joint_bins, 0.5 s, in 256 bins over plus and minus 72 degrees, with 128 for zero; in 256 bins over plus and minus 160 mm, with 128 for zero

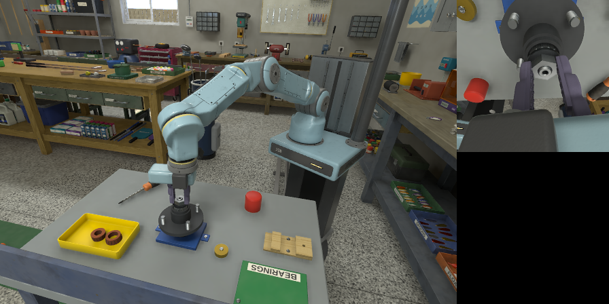R joints 0 64 13 45 -37 84 -57, 759 59 123, 1 -1 -100, 68 -73 1, 24. Torso joints 577. Camera 1024 470 505, -63 -63 -46, -72 70 3

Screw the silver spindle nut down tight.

128 128 127 129 130 127 138 0 128
